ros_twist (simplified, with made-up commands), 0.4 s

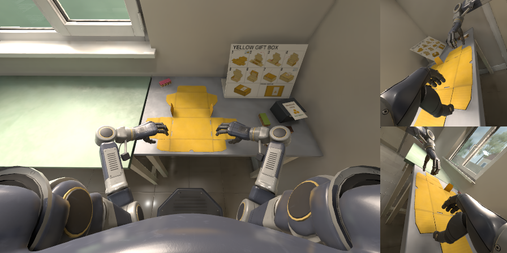R 405 -172 49, 18 33 -93, 43 82 37, 62, tips 15 8 124, 21 85 126, 4 86 125, -12 86 122, -26 82 111. L 406 151 49, 18 -33 -93, -43 82 -37, 62, tips 15 -9 124, 21 -85 126, 4 -86 125, -12 -86 122, -27 -84 111. Base. Head 0 58. Camera 101 0 645, 53 0 -85, 0 -100 0

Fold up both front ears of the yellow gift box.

right_twist: {linear: {x: -0.001, y: 0.013, z: -0.036}, angular: {x: 0.00, y: 0.00, z: 0.00}}
right_gripper: {position: 0.063}
right_thumb: {thumb_x: 0.000, thumb_y: 0.000, thumb_z: 0.000}
right_index: {index_x: 0.000, index_y: 0.000, index_z: 0.000}
right_middle: {middle_x: 0.000, middle_y: 0.000, middle_z: 0.000}
right_ring: {ring_x: 0.000, ring_y: 0.000, ring_z: 0.000}
right_little: {little_x: 0.002, little_y: -0.005, little_z: 0.000}
left_twist: {linear: {x: 0.000, y: 0.003, z: -0.036}, angular: {x: -0.02, y: 0.00, z: -0.02}}
left_gripper: {position: 0.062}
left_thumb: {thumb_x: 0.000, thumb_y: 0.000, thumb_z: 0.000}
left_index: {index_x: 0.000, index_y: 0.000, index_z: 0.000}
left_middle: {middle_x: 0.000, middle_y: 0.000, middle_z: 0.000}
left_ring: {ring_x: 0.000, ring_y: 0.000, ring_z: 0.000}
left_little: {little_x: 0.000, little_y: 0.000, little_z: 0.000}
cmd_vel: {linear: {x: 0.000, y: 0.000}, angular: {z: 0.000}}
head: {pan: 0.00, tilt: 0.00}
